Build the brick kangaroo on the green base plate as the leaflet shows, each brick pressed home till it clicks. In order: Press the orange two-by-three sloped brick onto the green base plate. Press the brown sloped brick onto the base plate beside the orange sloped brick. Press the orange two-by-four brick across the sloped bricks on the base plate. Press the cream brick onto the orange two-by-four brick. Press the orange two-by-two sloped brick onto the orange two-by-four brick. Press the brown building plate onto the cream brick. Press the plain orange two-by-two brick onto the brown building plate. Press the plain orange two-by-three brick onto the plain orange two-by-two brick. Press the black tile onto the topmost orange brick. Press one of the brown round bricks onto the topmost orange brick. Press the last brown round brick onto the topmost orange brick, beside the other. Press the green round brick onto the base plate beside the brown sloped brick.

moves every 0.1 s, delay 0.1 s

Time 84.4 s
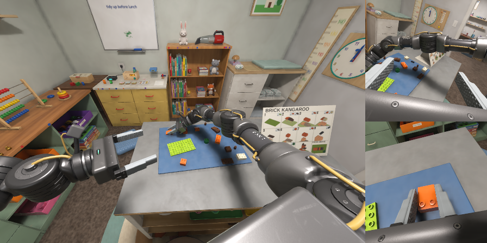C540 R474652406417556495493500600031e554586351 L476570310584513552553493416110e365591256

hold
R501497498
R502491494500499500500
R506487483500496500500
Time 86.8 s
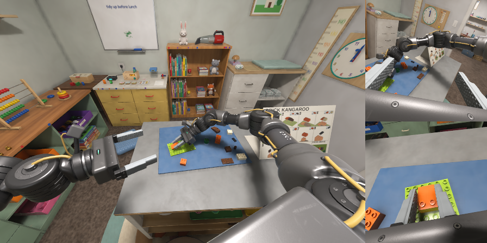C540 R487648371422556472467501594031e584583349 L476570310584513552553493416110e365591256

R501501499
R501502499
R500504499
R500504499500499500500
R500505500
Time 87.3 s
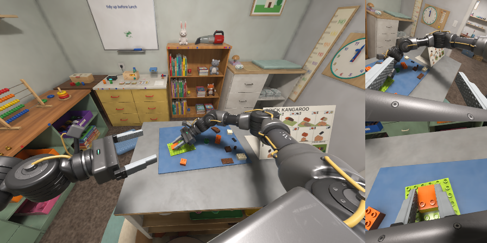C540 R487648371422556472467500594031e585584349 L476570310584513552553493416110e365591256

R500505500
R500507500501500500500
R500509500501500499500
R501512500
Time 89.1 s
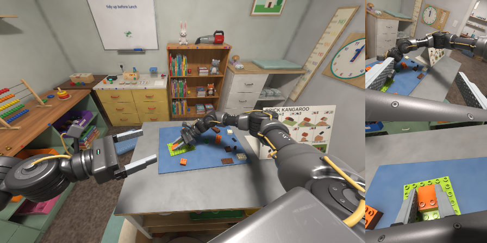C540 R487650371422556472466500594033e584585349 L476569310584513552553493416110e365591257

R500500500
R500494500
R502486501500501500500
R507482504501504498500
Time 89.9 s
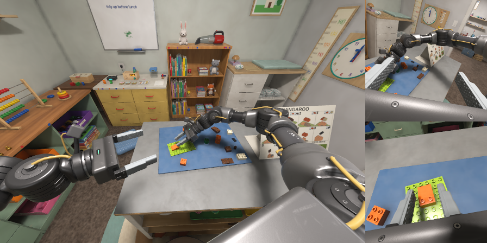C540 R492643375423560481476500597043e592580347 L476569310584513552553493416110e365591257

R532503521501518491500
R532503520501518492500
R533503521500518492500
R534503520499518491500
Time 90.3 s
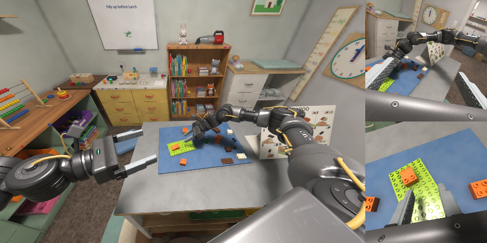C540 R505643383428569501501500600043e602577344 L476570310584513552553493416110e365591256

R533503520498518491500
R533502520498518492500
R534503520498518492500
R533502519497518492500
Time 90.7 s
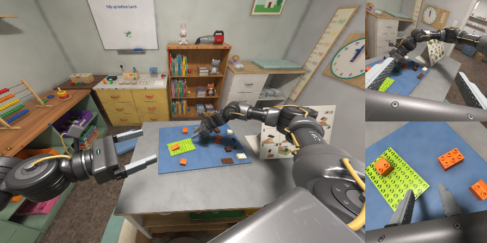C540 R519644391439578516527500596043e607574341 L476570310584513552553493416110e365591256

R534503519497518492500
R534503518496518492500
R534503518496518492500
R534502518495518492500
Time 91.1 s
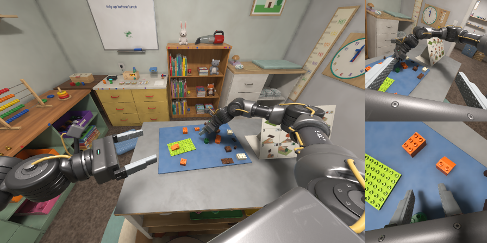C540 R533645399454585527550500586043e609572340 L476570310584513552553493416110e365591256

R534502517494518493500
R534502517494518493500
R533502517494517494500
R532502516494517494500
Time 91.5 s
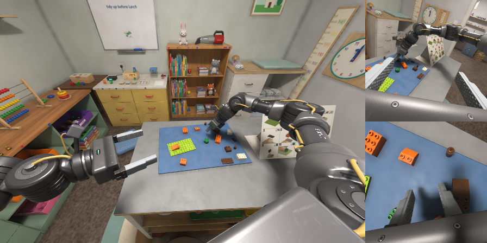C540 R547645407470591530571500571043e608570342 L476570310584513552553493416110e365591256

R529502514494516495500
R521502510496512496500
R514501506497507498500
R506501503499503499500
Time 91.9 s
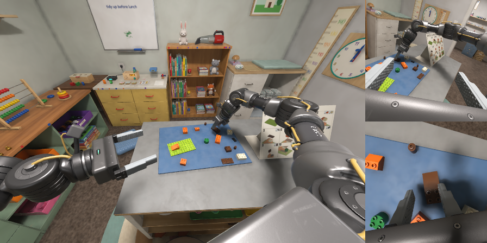C540 R559645413482595527584500554043e604568344 L476570310584513552553493416110e365591256

hold
hold
hold
R499505500
R499509501
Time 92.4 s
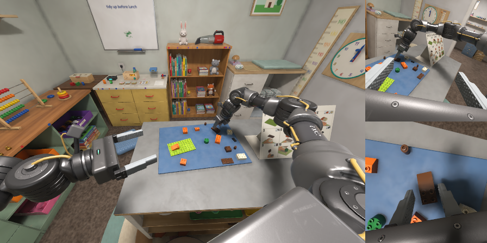C540 R560645414484595527586500551043e603568345 L476570310584513552553493416110e365591256

R499516501
R499519502499500500500
R500517501
R500511500
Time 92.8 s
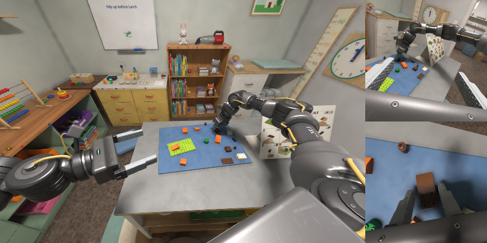C540 R560651414484595526586500551043e601571345 L476570310584513552553493416110e365591256

hold
hold
hold
R500501500500500500477
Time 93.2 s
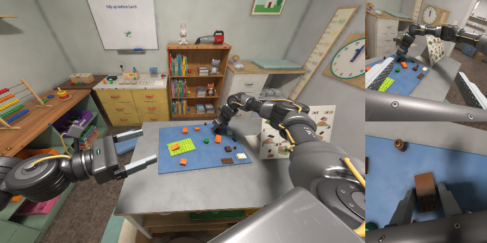C540 R560653414484595526586500552043e601572345 L476570310584513552553493416110e365591257

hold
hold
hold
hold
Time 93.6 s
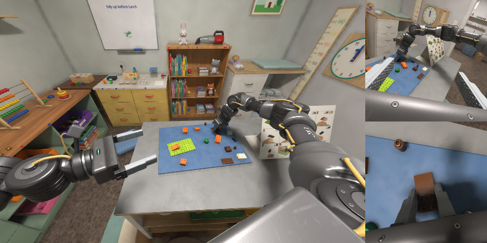C540 R560653414484595526586500552031e601572345 L476570310584513552553493416110e365591256

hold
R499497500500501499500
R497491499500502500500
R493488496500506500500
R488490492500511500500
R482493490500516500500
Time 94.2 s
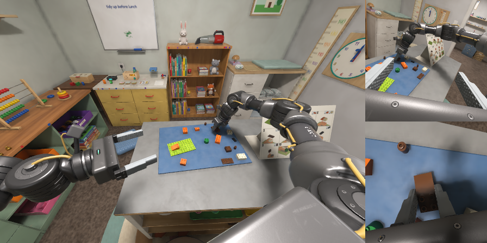C540 R558650413485595527588500548031e601571345 L476570310584513552553493416110e365591256

R479495488500518500500
R478497487500519500500
R478497487500520500500
R478497486500520500500e483497508
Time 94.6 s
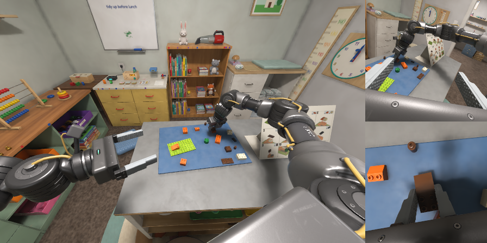C540 R551647409492595530597500525031e599571346 L476570310584513552553493416110e365591256

R478498486500520500500e479491510
R477498486500520500500e476487511
R478498486500520499500e475483511
R479497486499520500500e472481511
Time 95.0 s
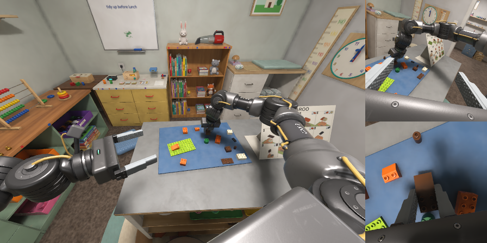C540 R541646403501595531600500497031e590569350 L476570310584513552553493416110e365592256

R479497486499520500500e470481510
R478497486500520500500e468482509
R478498485500520500500e466481508
R478499485500520500500e464481507
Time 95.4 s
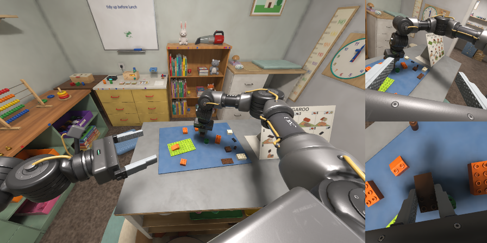C540 R532645397510595529595500469031e578563354 L476570310584513552553493416110e365592256

R478501485500520500500e462482505 Le499495502
R478503485499520500500e462484503 Le499494502
R478503485499520500500e461483501
R478503485500520500500e462485499
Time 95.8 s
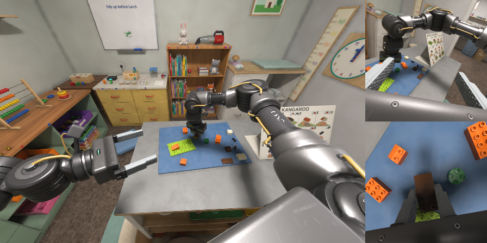C540 R523644391518595525582500443031e563556356 L476570310584513552553493416110e365591256

R477503485500520500500e463489498
R477503485500520500500e461488496
R478504485500520500500e463489495
R478504485500520500500e464490493
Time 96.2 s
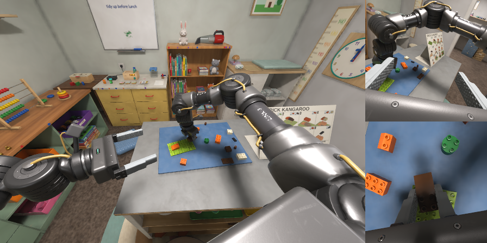C540 R514645384524595519563500422031e547551355 L476569310584513552553493416110e365591257

R478504485500519500500e468494493
R481505487500516500500e472498493
R486506491500512500500e482498495
R492507494500507500500e487499496
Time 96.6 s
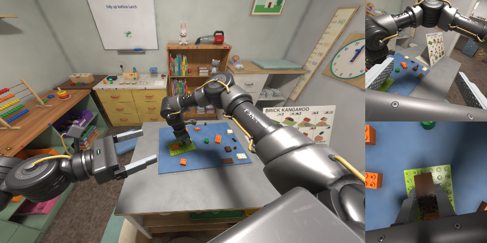C540 R506647378529595513540500408031e534550352 L476570310584513552553493416110e365591256

R497505497500503500500e494499498
R499503500
R500503501
hold
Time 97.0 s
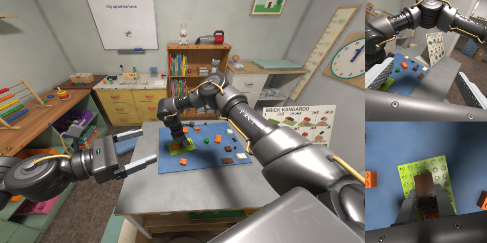C540 R503648377530595511534500406031e530550351 L476569310584513552553493416110e365591257

hold
R500501500
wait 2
R499502499
R498503498
R497504498
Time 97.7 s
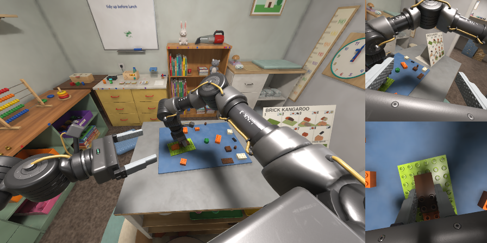C540 R503649377529595511534500406031e530551351 L476569310584513552553493416110e365591257

R497504499500501500500
R498504499
R500505500
R500506500
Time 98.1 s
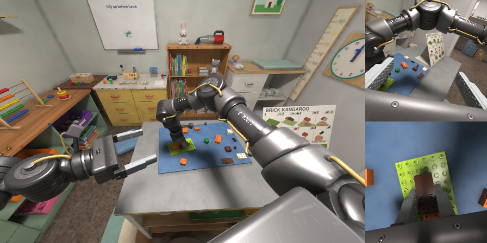C540 R502650376530595510533500406031e529552351 L476569310584513552553493416110e365591257

R500507500
R501511500500500501500
R501515500
R501517500
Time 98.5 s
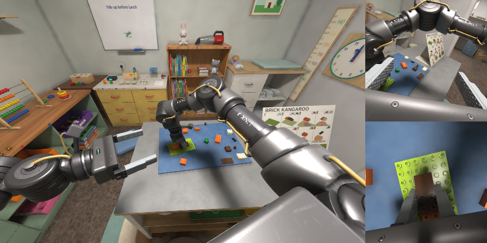C540 R502651377529595511534501406031e528553351 L476569310584513552553493416110e365591257

R501517500498500501500
hold
R501517500
R501517500
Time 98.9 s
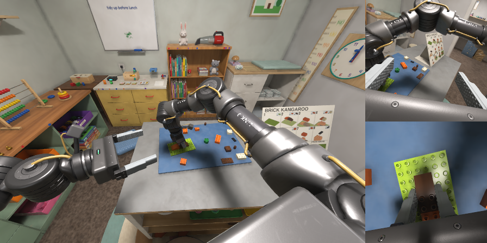C540 R502652378529595511534500406031e528554352 L476569310584513552553493416110e365591258

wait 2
R501511500
R501506500499500500500
R501504500
R500502500
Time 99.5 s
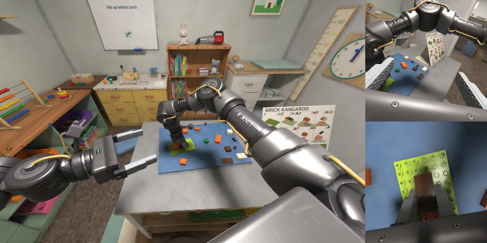C540 R502651377529595511534500406031e529553351 L476569310584513552553493416110e365591257

hold
R500502500500500500510
R500502500500500500509
hold
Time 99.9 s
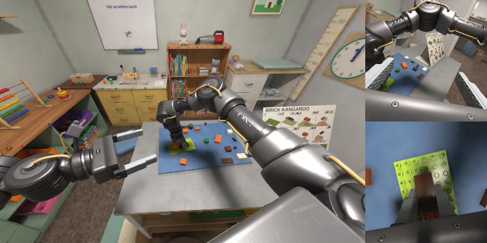C540 R502651376529595510534500406031e529553351 L476569310584513552553493416110e365591257

hold
R501500500
R501493500
R502486500500499499500
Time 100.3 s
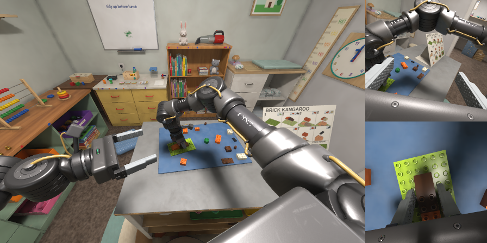C540 R502652376529595510534500406040e529553351 L476569310584513552553493416110e365591257

R508482501501497497500
R516483503502494495503
R526489506503490493500
R534496508504486491500
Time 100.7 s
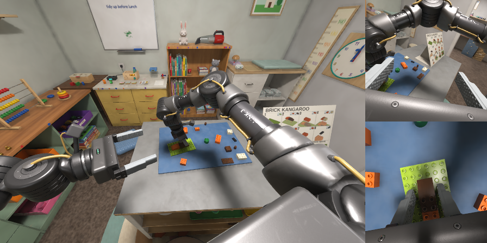C540 R506645377532594513538500407040e531548351 L476569310584513552553493416110e365591257

R538501509506484490500e512488502
R538502509506484490500e512490502
R537502509507484490500
R537502509507485490500
